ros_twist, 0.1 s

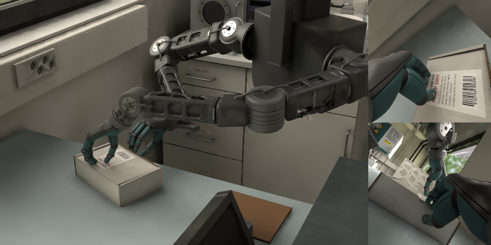R 504 -187 59, 74 13 -67, 66 11 75, 22, tips 15 31 124, 22 73 127, 4 63 125, -12 63 121. L 640 -175 84, 7 3 -100, -60 80 -2, 25, tips 15 -37 121, 18 -86 125, 4 -69 124, -12 -73 122. Base. Camera 1294 1048 859, -55 -71 -43, -79 62 -1

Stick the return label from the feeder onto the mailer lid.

right_twist: {linear: {x: 0.000, y: 0.000, z: 0.000}, angular: {x: 0.00, y: 0.00, z: 0.00}}
right_gripper: {position: 0.007}
right_thumb: {thumb_x: 0.000, thumb_y: 0.000, thumb_z: 0.000}
right_index: {index_x: 0.000, index_y: -0.017, index_z: -0.005}
right_middle: {middle_x: 0.000, middle_y: 0.000, middle_z: 0.000}
right_ring: {ring_x: 0.000, ring_y: 0.000, ring_z: 0.000}
left_twist: {linear: {x: 0.000, y: 0.000, z: 0.000}, angular: {x: 0.00, y: 0.00, z: 0.00}}
left_gripper: {position: 0.007}
left_thumb: {thumb_x: -0.013, thumb_y: 0.164, thumb_z: 0.053}
left_index: {index_x: -0.001, index_y: -0.032, index_z: 0.009}
left_middle: {middle_x: 0.000, middle_y: -0.043, middle_z: 0.010}
left_ring: {ring_x: 0.000, ring_y: 0.000, ring_z: 0.000}
cmd_vel: {linear: {x: 0.000, y: 0.000}, angular: {z: 0.00}}
